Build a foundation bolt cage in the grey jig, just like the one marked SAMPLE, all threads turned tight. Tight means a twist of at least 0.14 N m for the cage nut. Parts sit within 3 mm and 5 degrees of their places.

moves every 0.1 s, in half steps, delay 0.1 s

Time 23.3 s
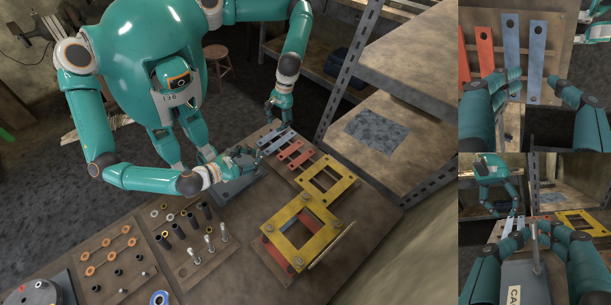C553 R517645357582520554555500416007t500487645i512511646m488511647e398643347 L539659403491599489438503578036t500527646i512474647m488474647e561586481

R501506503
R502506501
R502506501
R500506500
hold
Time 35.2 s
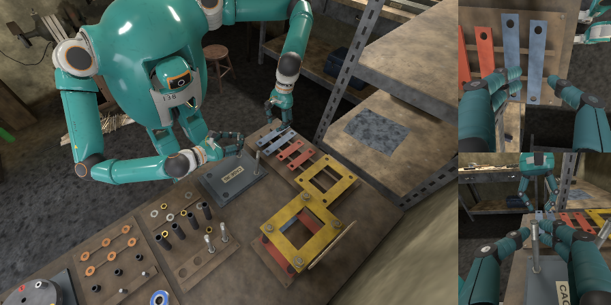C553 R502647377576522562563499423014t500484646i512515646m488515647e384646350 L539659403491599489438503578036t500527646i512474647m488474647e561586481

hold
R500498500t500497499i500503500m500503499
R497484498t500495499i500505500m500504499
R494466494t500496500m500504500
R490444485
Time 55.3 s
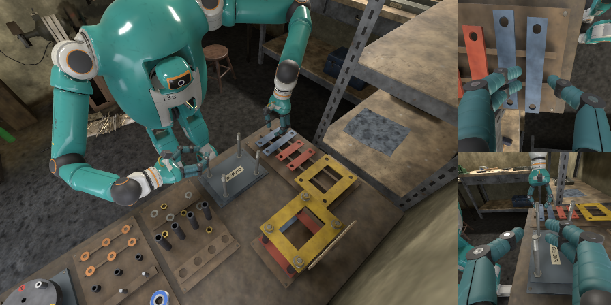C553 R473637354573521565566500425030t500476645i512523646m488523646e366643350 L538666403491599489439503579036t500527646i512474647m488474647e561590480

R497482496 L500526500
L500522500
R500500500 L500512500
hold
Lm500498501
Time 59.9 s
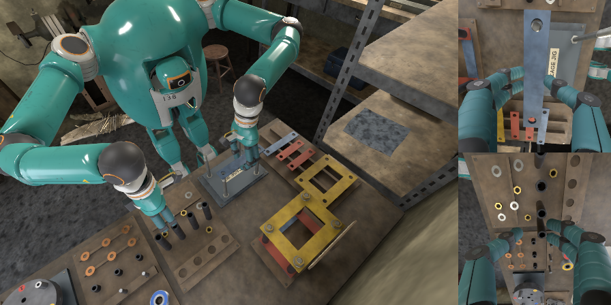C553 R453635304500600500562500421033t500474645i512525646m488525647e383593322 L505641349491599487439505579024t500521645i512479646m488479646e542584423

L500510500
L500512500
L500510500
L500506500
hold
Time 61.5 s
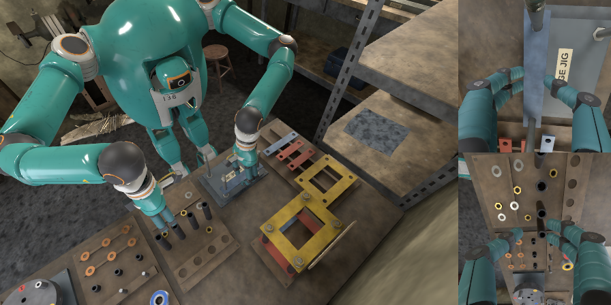C553 R453635304500600500562500421033t500474645i512525646m488525647e383593322 L505666349491599487439505579024t500521645i512479646m488479646e540598424

L500526500t500488496i500510498m500511497
L500514500t500496499i500503499m500504499
Lt500501500i500499500m500499500
Lt500502500i500498500m500498500
Lt500503500i500497500m500497500
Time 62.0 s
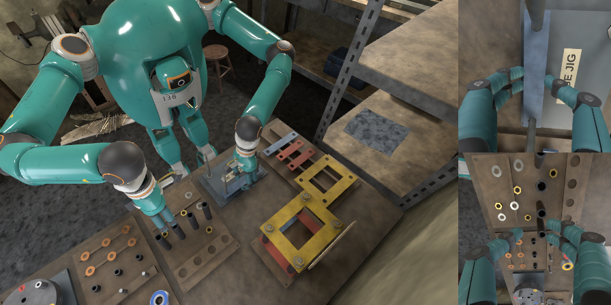C553 R453635304500600500562500421033t500474645i512525646m488525647e383593322 L505672349491599486439506579027t500522645i512478646m488478647e539601424

Lt500503500
Lt500503500i500499500
hold
Lt500503501
L500500500
Lt500503501
hold
Lt500503500
L500498500
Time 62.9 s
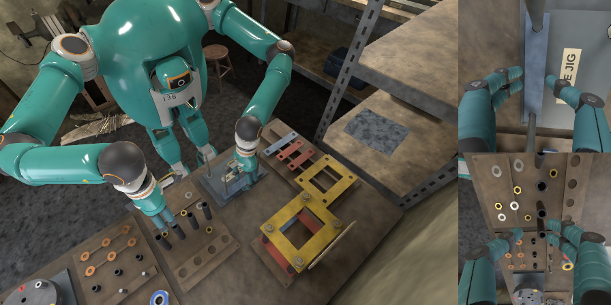C553 R453635304500600500562500421033t500474645i512525646m488525647e383593322 L505672349491599487439505579032t500525645i512475647m488475647e539601424

L500486500
L500466500
L498440499i500499500m500499500
L500418500
L500404500
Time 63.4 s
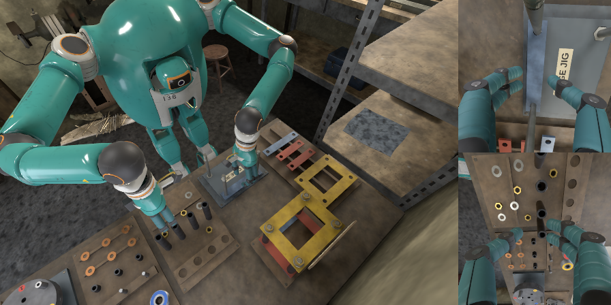C553 R453635304500600500562500421033t500474645i512525646m488525647e383593322 L505663349491599486439506579035t500527645i512475647m488475647e540597424

L500398500
L504398505
L510406515
L535442540502498501500
L558478564
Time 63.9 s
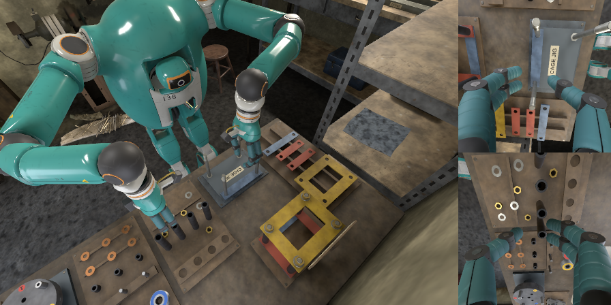C553 R453635304500600500562500421033t500474645i512525646m488525647e383593322 L507636351491599486439506579036t500527645i512474647m488474647e543583425

L570500576502498501500
L572502577502496501500
L570504576
L567506576503498499500
L566520574503498499500
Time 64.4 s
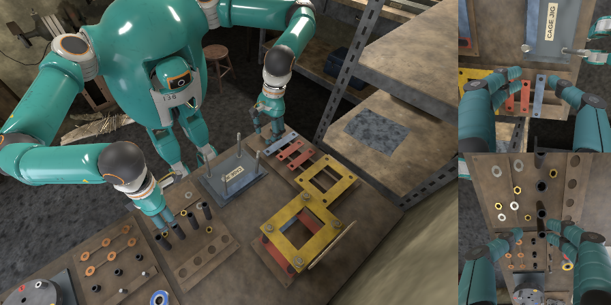C553 R453635304500600500562500421033t500474645i512525646m488525647e383593322 L526636372491599487437505577036t500527645i512474647m488474647e556582447

L562538569
L553562557
L544578545
L536582538
L530576533
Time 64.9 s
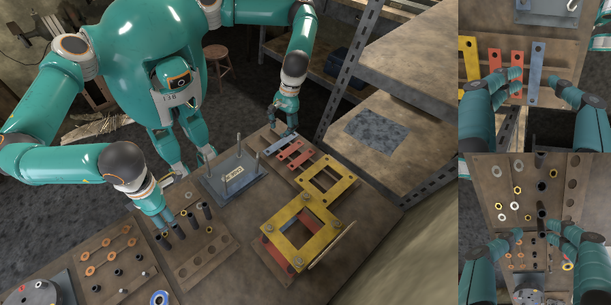C553 R453635304500600500562500421033t500474645i512525646m488525647e383593322 L540651388491599488436504577036t500527645i512474647m488474647e561586466

L523558524e500514521
L516538516
L508516507
hold
hold
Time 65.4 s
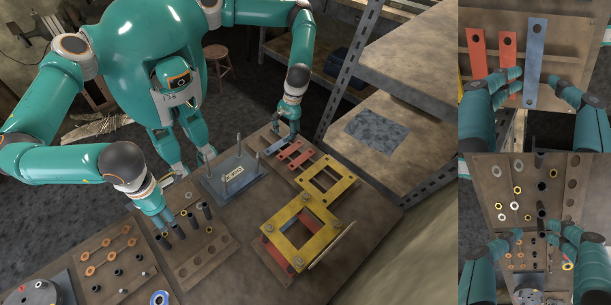C553 R453635304500600500562500421033t500474645i512525646m488525647e383592322 L544662393491599488436504577036t500527645i512474647m488474647e561590472

L500500500
L500502500
L499514497502502501500
L500528496502506501500
L500536496500508500500
L500536496498508499500
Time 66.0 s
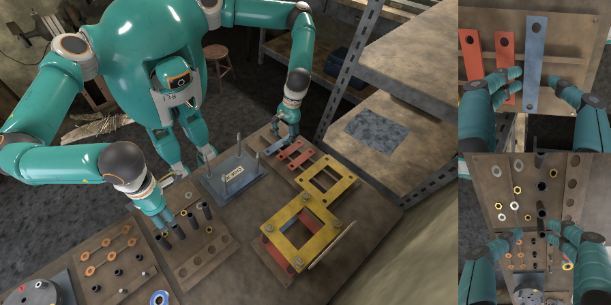C553 R453635304500600500562500421033t500474645i512525646m488525647e383593322 L544666393491599489439503579036t500527645i512474647m488474647e561592471

L499532497
L500526500
L501514498
hold
Lm500499500
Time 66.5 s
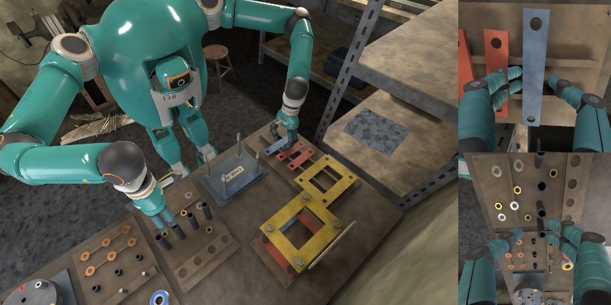C553 R453635304500600500562500421033t500474645i512525646m488525647e383592322 L544673392491599489441504581036t500527645i512474647m488475647e560596470

hold
Lt500497500i500504500m500504500
Lt500496500i500505500
Li500505500m500505500
Lt500496501i500505500m500505500
Lt500496501
Lt500497499i500503499m500502499
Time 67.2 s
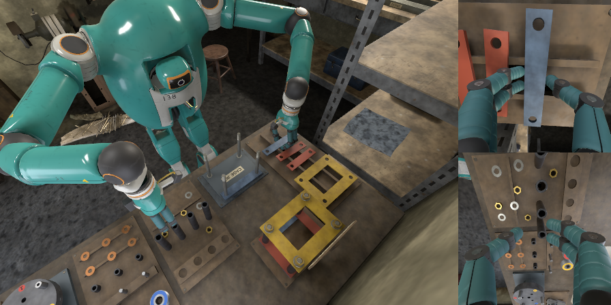C553 R453635304500600500562500421033t500474645i512525646m488525647e383593322 L544673392491599489441504581027t500524646i512479647m488479647e560596470

Lt500491496i500507497m500507497
Lt500485494i500512496m500512496
L500498500t500485494i500512496m500512496
L500484500t500485494
L500466500t500484494i500513496m500513496
L497448498
L491434495
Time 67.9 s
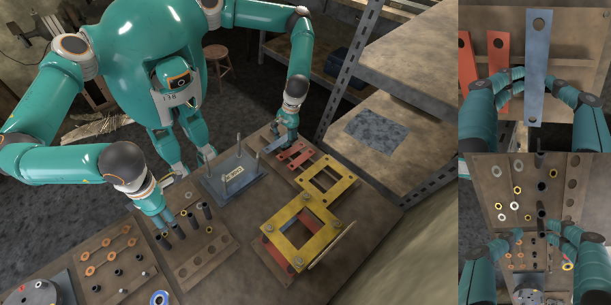C553 R453635304500600500562500421033t500474645i512525646m488525647e383593322 L544669392491599489441504581025t500522645i512480646m488480646e560594470

L487414490
L484400487
L475396484
L464406478
L441432467
